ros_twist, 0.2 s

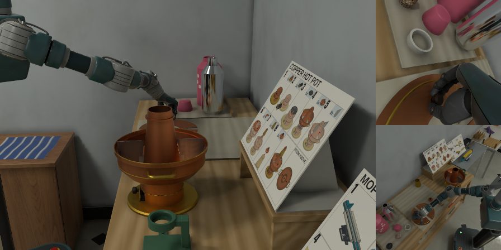R 686 -9 27, -3 -15 -99, 99 16 -5, 12, tips 16 31 124, 23 56 124, 6 59 125, -10 41 57, -22 41 52. Base. Camera -171 -1500 623, 51 79 -34, 84 -55 -1

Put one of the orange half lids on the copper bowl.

twist: {linear: {x: -0.007, y: -0.011, z: 0.083}, angular: {x: 0.00, y: 0.00, z: 0.00}}
gripper: {position: 0.000}
thumb: {thumb_x: 0.000, thumb_y: 0.000, thumb_z: 0.000}
index: {index_x: 0.000, index_y: 0.000, index_z: 0.000}
middle: {middle_x: 0.000, middle_y: 0.000, middle_z: 0.000}
ring: {ring_x: 0.000, ring_y: 0.000, ring_z: 0.000}
little: {little_x: 0.000, little_y: 0.000, little_z: 0.000}
cmd_vel: {linear: {x: 0.000, y: 0.000}, angular: {z: 0.00}}
